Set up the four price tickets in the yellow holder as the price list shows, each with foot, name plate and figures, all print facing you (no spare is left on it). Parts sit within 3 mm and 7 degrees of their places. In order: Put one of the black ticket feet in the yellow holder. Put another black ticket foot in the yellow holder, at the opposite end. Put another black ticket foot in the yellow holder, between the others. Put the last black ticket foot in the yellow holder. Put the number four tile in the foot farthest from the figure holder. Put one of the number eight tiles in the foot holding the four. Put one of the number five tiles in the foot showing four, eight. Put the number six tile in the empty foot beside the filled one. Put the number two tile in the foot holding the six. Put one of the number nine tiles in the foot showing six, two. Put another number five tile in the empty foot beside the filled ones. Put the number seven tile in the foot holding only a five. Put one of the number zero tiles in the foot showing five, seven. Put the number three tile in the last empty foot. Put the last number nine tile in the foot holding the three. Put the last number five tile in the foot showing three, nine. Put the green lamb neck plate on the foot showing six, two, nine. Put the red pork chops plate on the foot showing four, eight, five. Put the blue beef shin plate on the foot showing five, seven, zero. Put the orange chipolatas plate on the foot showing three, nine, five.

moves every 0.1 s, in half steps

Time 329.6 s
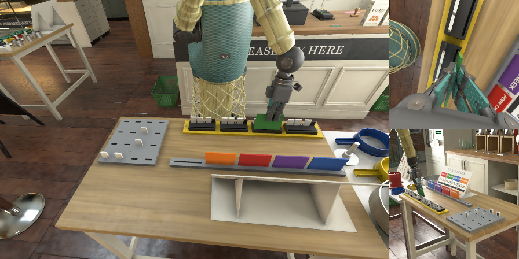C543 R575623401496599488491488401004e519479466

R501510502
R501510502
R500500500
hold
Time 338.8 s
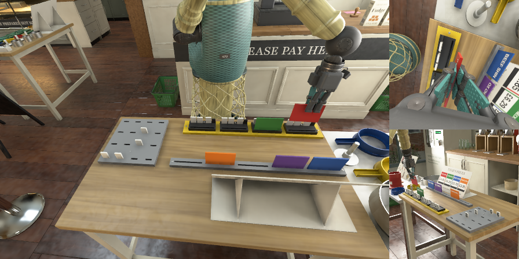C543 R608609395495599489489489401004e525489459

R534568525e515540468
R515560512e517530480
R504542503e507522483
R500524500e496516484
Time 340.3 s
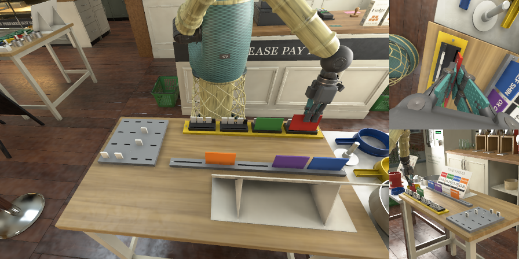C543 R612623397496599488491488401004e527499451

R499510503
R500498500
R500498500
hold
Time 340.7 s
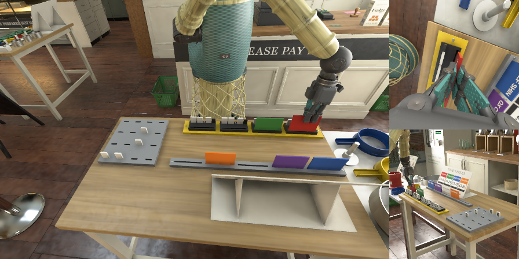C543 R611624397496599488491488401004e527499451

hold
hold
hold
R507502505e502506495
R514502509e500510491
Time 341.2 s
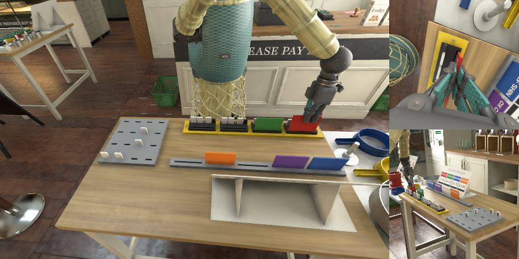C543 R612624398496599488491488401004e527499451

R508502507499500498500
R499502503500500496500
R497504499508502494500
R497504495515504494500
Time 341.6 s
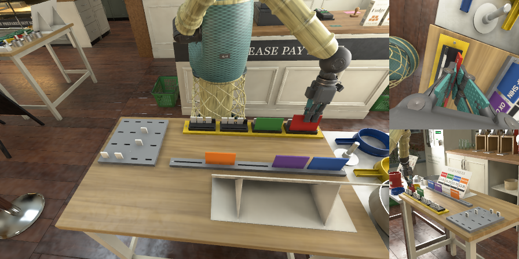C543 R613624399498599489489489401004e525500449

R497504490517502498500
R496506488515500499500
R498502492510500497500
R498500496504500498500
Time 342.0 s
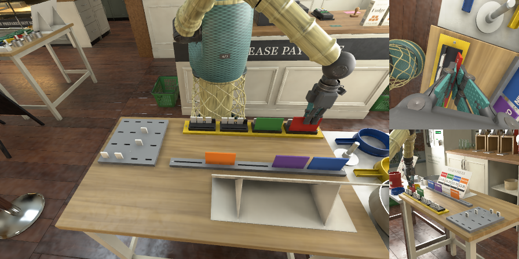C543 R612625396499600500489500401004e521506443

R500498500
hold
hold
R500504500
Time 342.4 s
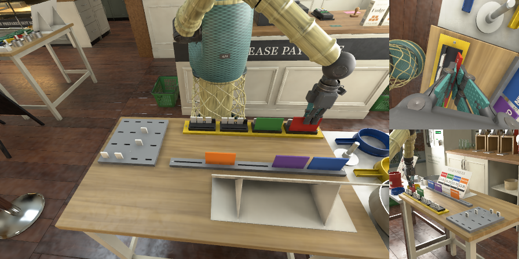C543 R612625396499600500489500401004e521506443

R500508500
R500512500
R500510500500500500510e499508494
R501506502500500500506e497506495
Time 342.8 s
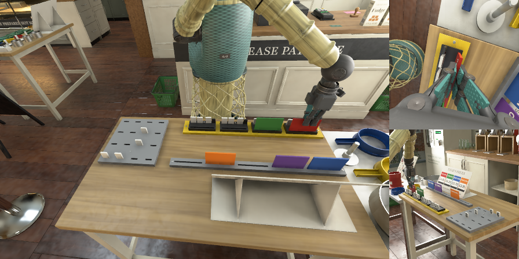C543 R612627396500600500489500401005e521507442

hold
hold
R500496500
R497484499
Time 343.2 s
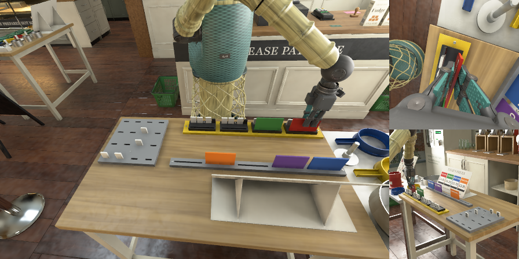C543 R612627396500600500489500401012e521507442

R499472498
R500462500
R501462502
R500470500e491490505
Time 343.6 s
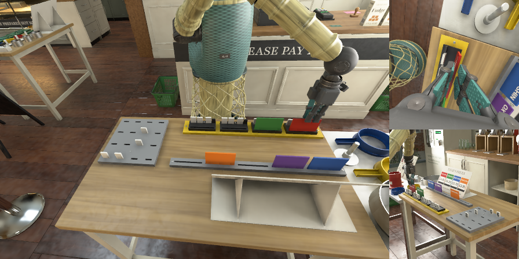C543 R612620396500600500488500401012e520503444

R500482500e491496500
R500492500
hold
hold
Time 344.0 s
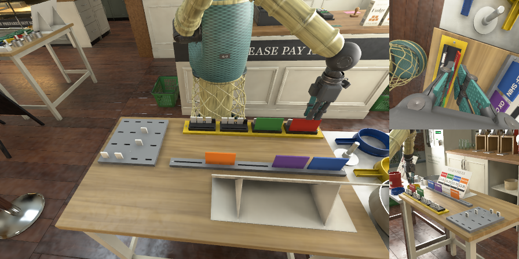C543 R612618396500600500489500401012e519503444

hold
R499496489500500500510
R500492475
R499490451
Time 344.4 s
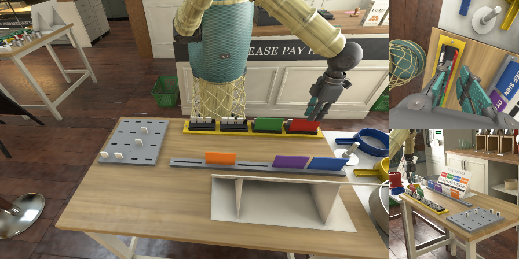C543 R612617394500600500489500401022e519503444

R500490428e501536477
R501488411e503546471
R500490405e508550473
R500490405e516554474
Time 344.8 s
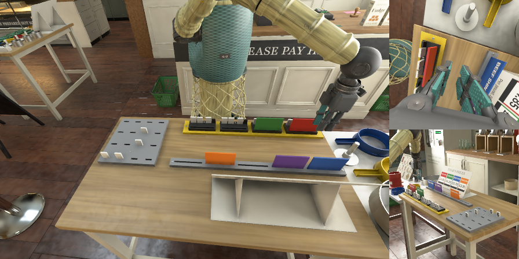C543 R612614376500600501488501401022e520513438

R500494405e519560476
R498498406e525562478
R500504414497498499500e526564480
R501510434
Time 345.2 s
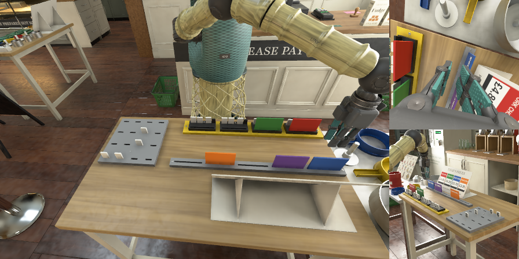C543 R611614356500600501489501401022e525527433

R502518452
R502518474
R500516491
R499508498
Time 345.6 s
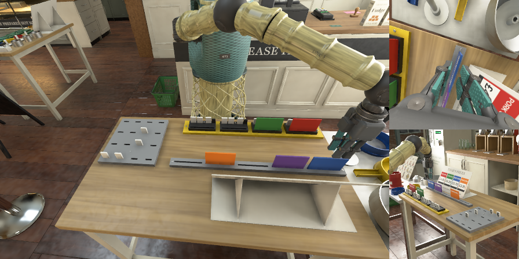C543 R612618350500600500489500401022e528534431

hold
hold
R498510496
R498520492
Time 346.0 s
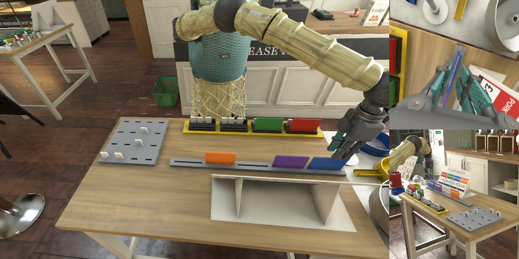C543 R611619349500600500489500401022e528534431

R499532494
R499540498
R500540500
R500530500
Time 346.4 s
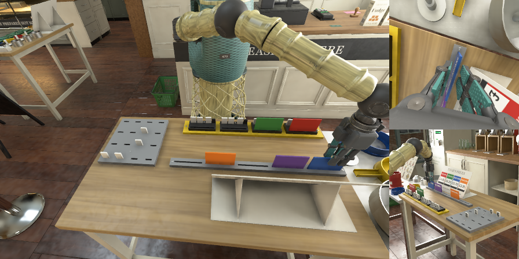C543 R611626348500600500489500401022e529539430

R500520500e497512495
R501512502e495510496
hold
hold
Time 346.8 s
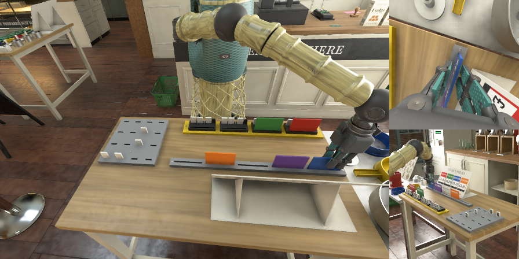C543 R611630348500600500489500401022e529541429

R500498500500500500478
hold
hold
hold
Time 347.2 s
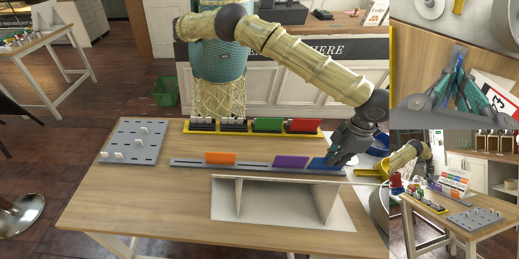C543 R611629348500600500489500401004e529541429

hold
hold
R498488501
R498472501
R500448500
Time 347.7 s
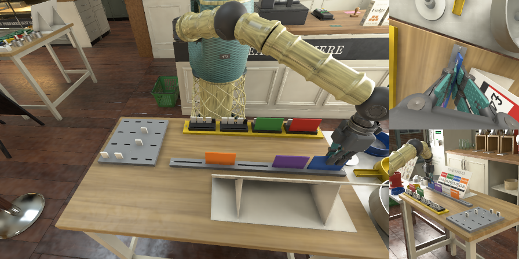C543 R611627348500600500489500401004e529539430

R500430500
R498418501
R489416510e483452511
R464428530498500501500e447422512
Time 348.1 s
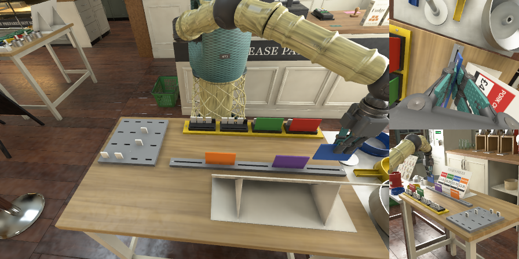C543 R610611349500600500489500401004e527530432

R433444553496500502500e417394519
R410454570496500502500e399384528
R401462579498502501500e395390537
R397474583499502503500e398400542
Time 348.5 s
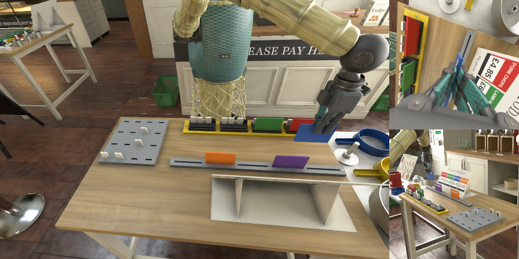C543 R593600363499600496489495401004e507506439

R395482584497500504500e403410547
R395488584e407420551
R394494587499500503500e411428554
R393502585497500504500e415436554
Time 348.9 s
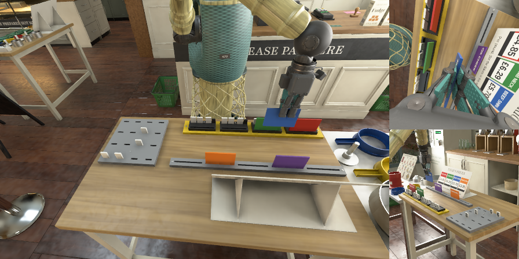C543 R571598381498600493489492401004e486488450

R395510584497500504500e427440559
R399524583497500504500e458438570
R404538580497500504500e477444568
R419556570e508454554
